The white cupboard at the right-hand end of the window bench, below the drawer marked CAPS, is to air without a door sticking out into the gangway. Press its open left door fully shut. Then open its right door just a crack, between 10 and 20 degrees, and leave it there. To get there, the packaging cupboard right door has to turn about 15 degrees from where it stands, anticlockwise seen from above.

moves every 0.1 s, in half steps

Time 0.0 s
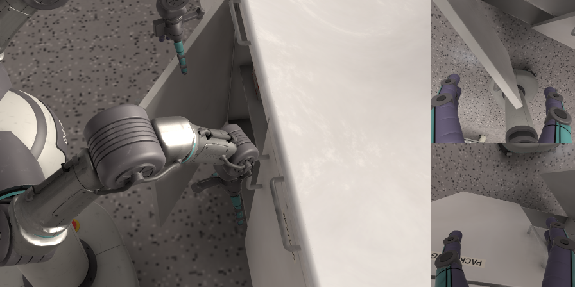C557 R511720360500600500456500590083t500450596i508549597m492549597e474641338 L483705436500600500544500410083t500550596i508451597m492451597e434641417

hold
R499500502501500498500t500504500i500496500m500496500 L496500502501502498500
R500502503502502497500t500507500i500493500m500493500 L490500507502508497500
R501506508503502492500t500510500i500490500m500490500 L481504518503516492500
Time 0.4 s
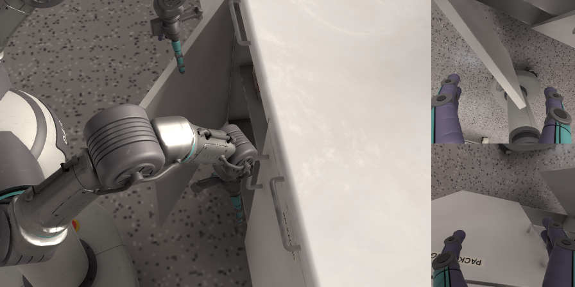C557 R511720361502600501457500590077t500455596i508544597m492544597e474641338 L482705437502600501540500408083t500550596i508451597m492451597e433641418

R500510513505504486500t500511500i500490500m500490500 L471508528504524488500
R500510517508504483500t500509500i500489500m500489500 L466516532505530484500
R501512518509506482500t500507500i500489500m500489500 L463524532504532481500
R502516521510506480500t500505500i500489500m500489500 L463534532504530481500
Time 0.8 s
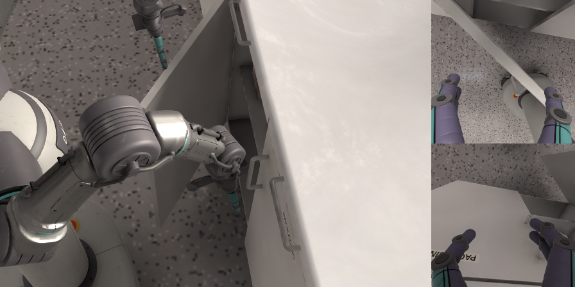C557 R511723365515599507460500592054t500466596i508531597m492531597e472641341 L474709444515599503519500402083t500550596i508451597m492451597e426636424

R502516521508506479500t500505500i500490500m500490500 L465542533504530481500
R502516521508506479500t500506500i500496500m500496500 L469550531501530478500
R502516521508506479500t500507500i500496500m500496500 L471558528500530477500
R502516521508506479500i500499500m500499500 L476568525501526476500
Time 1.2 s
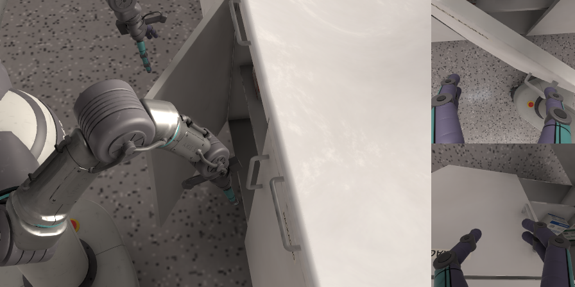C557 R512727369531594512464500593041t500472597i508524597m492524597e470641347 L468721450531595499497500400083t500550596i508451597m492451597e420638437

R502514521508506479500t500506499i500491498m500491498 L484576521501522473500
R500514523508506479500t500500499i500498500m500498500 L504574508497518470500
R500516523507506478500t500502500 L529566492496512472500
R500516520507506478500 L546546479496508475500
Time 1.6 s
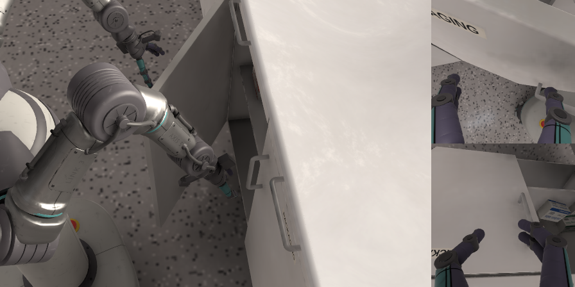C557 R512730374547587515469500595035t500475596i508521597m492521597e466644357 L471736451550586492485500401083t500550596i508451597m492451597e418651453

R502516521507506478500t500502500 L552520471497502478500
R500516523507506478500e481528546 L560504467496498479500
R500516523508506479500e493526530 L571500466497498478500
R502516521507506478500e505524516 L577500468497496478500
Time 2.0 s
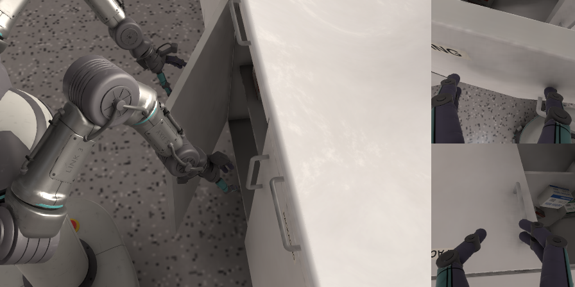C557 R513733379561577517473499596034t500477596i508522597m492522597e462650367 L485737444563577491485500401083t500550596i508451597m492451597e424659454

R502518521507506478500e512524511 L580500470497494478500
R502516521505508476500e513526510 L582498474496492475500
R502516521504508478500e513530510 L583500480498490473500
R503516520506506479500e516532509 L582500487499486472500
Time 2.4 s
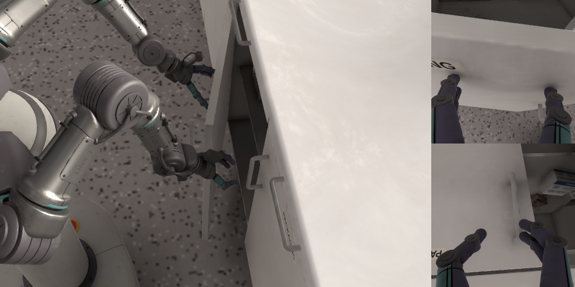C557 R513737384574565516478500598034t500477596i508522597m492522597e465656369 L504737439577563494492500400083t500550596i508450597m492451597e433667450

R504518521507506478500e514534511 L580500490499482472500
R504518521505506476500e516540509 L575502494499480474500
R503516522504506478500e513540510 L565502497501480478500
R506514519503506480500e514542508 L553500500500482483500
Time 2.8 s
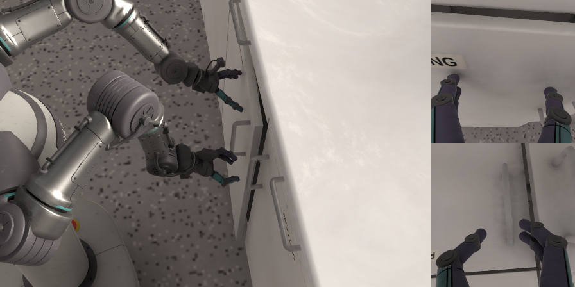C557 R515740389585551515483500598034t500477596i508522597m492522597e468664371 L519737438587548506507500400083t500550596i508450597m492451597e442677443

R507514518504504481500e514538505 L540500503501486486500
R507512510504504485500e510530503 L528500503502490491500
R504506505502502491500e508520499 L519500502502492494500
R503502502501502496500 L513498502501496496500
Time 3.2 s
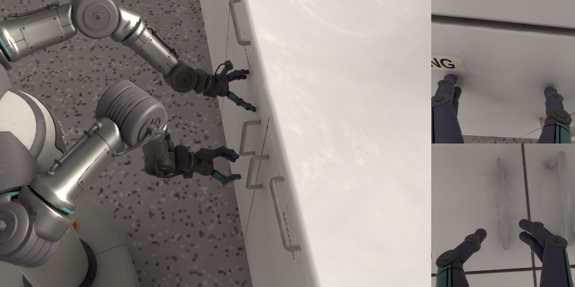C557 R516742391589543514485500599034t500477596i508522597m492522597e470670372 L524738438589543514515500401083t500550596i508448595m492451597e445682438

Li500503501
Li500504502
Li500505502
Li500506503
Li500507503
R504502501t500502500i500497499m500497499
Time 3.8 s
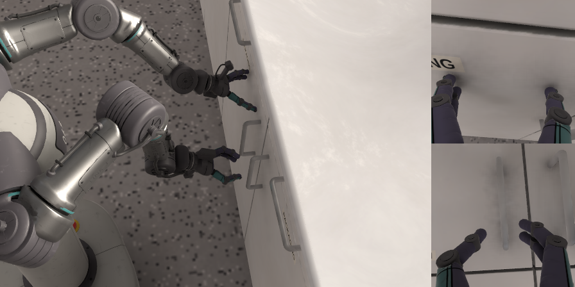C557 R516742391590542513486500599034t500477596i508522597m492522597e470671372 L524738438589542514516499401083t500550596i508447595m492451597e445682438

R518510503t500505500i500494499m500494499e520512487 L498496503i500508504
R531516506e532522477 L484492501i500509504
R542522507t500505500i500495500m500495500e541536469 L464490495
R545522507t500505500i500496500m500496500e537536468 L446488492i500502501
